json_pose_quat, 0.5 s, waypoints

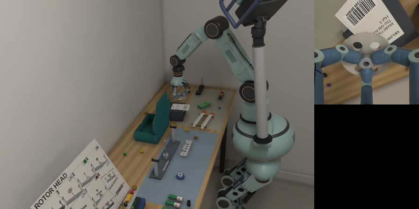R 436 -150 135, 1 0 -100, 91 40 1, 16, tips 0 -17 130, 13 8 130, -13 8 130. Base. Camera -81 1507 1040, 33 -81 -48, -94 -35 -6
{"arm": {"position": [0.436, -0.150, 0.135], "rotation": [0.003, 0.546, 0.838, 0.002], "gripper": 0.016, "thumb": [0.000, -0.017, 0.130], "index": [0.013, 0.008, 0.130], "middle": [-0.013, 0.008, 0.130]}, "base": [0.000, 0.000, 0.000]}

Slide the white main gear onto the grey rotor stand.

{"arm": {"position": [0.356, -0.019, 0.165], "rotation": [-0.001, 0.433, 0.901, 0.000], "gripper": 0.001, "thumb": [0.000, -0.013, 0.128], "index": [0.008, 0.005, 0.127], "middle": [-0.008, 0.005, 0.127]}, "base": [0.000, -0.001, -0.001]}
